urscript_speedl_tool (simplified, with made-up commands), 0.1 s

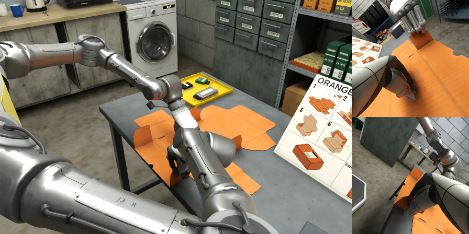R -14 617 631, -12 98 17, -56 -20 80, 0, tips 18 41 123, 20 57 124, 7 47 79, -11 43 71. L 17 662 802, 1 100 -1, -61 1 80, 0, tips 18 -38 121, 19 -61 122, 7 -47 80, -11 -44 71. Base. Camera 667, -1 55 84, 100 3 0

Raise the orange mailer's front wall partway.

right: speedl(in_tool([-0.011, 0.002, 0.002, 0.00, 0.00, 0.00]), a=5)
right: rq_move(254)
right: set_thumb([0.000, 0.062, -0.030])
right: set_index([0.009, -0.045, -0.038])
right: set_middle([0.000, 0.000, 0.000])
right: set_ring([0.000, 0.000, 0.000])
left: speedl(in_tool([0.000, 0.000, 0.000, 0.00, 0.00, 0.00]), a=5)
left: rq_move(255)
left: set_thumb([0.000, 0.000, 0.000])
left: set_index([0.000, 0.000, 0.000])
left: set_middle([0.000, 0.000, 0.000])
left: set_ring([0.000, 0.000, 0.000])
set_base([0.000, 0.000, 0.00])
